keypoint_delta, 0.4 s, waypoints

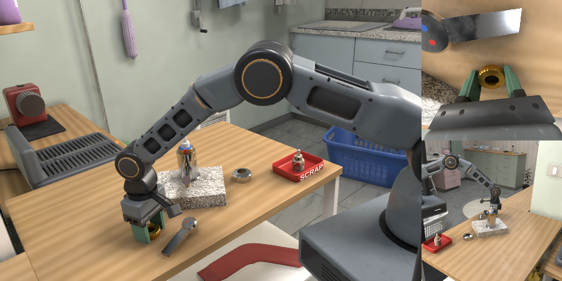R -189 532 683, 0 100 0, -49 0 -87, 47. Camera 546, -3 42 91, 100 8 0

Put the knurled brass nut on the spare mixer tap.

R507447515476501499523501503
